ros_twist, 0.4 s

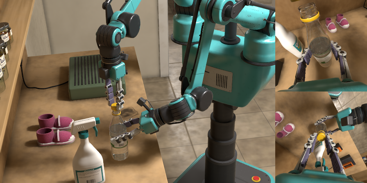R 681 -67 244, 0 0 -100, 8 100 0, 30. L 685 -71 104, 51 -75 -43, -83 -56 0, 60. Camera 1648 863 1110, -65 -55 -53, -62 78 -5

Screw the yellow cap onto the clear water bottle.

right_twist: {linear: {x: 0.000, y: 0.002, z: -0.024}, angular: {x: 0.00, y: 0.00, z: 0.00}}
right_gripper: {position: 0.021}
left_twist: {linear: {x: 0.000, y: 0.000, z: 0.000}, angular: {x: 0.00, y: 0.00, z: 0.00}}
left_gripper: {position: 0.054}
